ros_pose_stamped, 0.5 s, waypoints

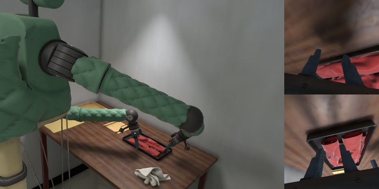R 774 -339 72, 0 56 -83, -100 -1 0, 33. L 623 -186 68, 7 -30 -95, 65 74 -19, 45. Base. Camera -443 -1088 957, 71 60 -35, 67 -74 9
right_pose: {position: {x: 0.7735, y: -0.3388, z: 0.0720}, orientation: {x: -0.679, y: 0.674, z: 0.207, w: 0.206}}
right_gripper: {position: 0.0332}
left_pose: {position: {x: 0.6232, y: -0.1860, z: 0.0678}, orientation: {x: 0.338, y: 0.928, z: -0.131, w: 0.084}}
left_gripper: {position: 0.0445}
base: {forward: 0.0000, left: 0.0000, turn_left: 0.000}

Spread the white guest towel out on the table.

right_pose: {position: {x: 0.7737, y: -0.3387, z: 0.0720}, orientation: {x: -0.679, y: 0.674, z: 0.207, w: 0.205}}
left_pose: {position: {x: 0.5309, y: -0.2770, z: 0.0957}, orientation: {x: 0.059, y: 0.984, z: -0.133, w: 0.102}}
